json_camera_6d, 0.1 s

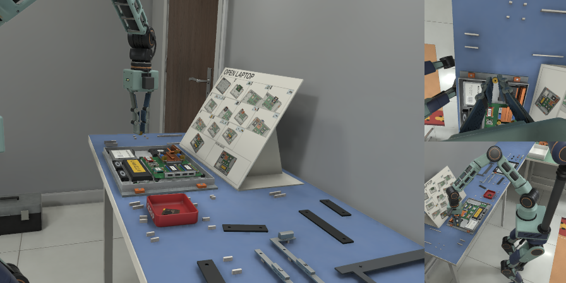R -232 -46 1220, -6 97 24, 73 -12 68, 15. Base. Camera 329, 7 -97 -23
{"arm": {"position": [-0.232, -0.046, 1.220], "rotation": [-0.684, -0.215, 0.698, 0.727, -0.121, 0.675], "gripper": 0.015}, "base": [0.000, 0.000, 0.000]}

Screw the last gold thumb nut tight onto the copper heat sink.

{"arm": {"position": [-0.201, -0.035, 1.180], "rotation": [-0.866, -0.172, 0.469, 0.496, -0.179, 0.850], "gripper": 0.000}, "base": [0.000, 0.000, 0.000]}
